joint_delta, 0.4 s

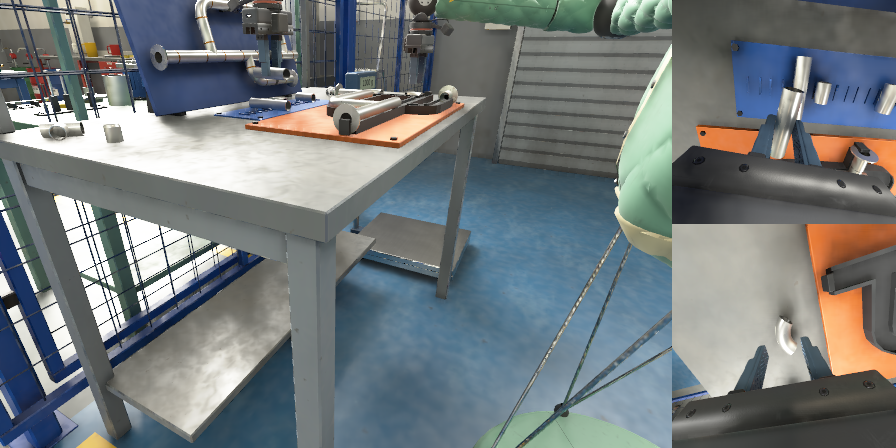R joints 83 72 -78 103 -92 95 -156, 725 -531 861, 0 0 -100, -10 99 0, 46. L joints 106 15 -107 80 107 -80 63, 867 -71 897, 0 0 -100, 4 -100 0, 24. Torso joints 503. Camera 182 568 943, 55 -72 -43, -79 -61 1

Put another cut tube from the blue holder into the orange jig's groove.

R501499500499500502500500 L510477532584491494381476 T498
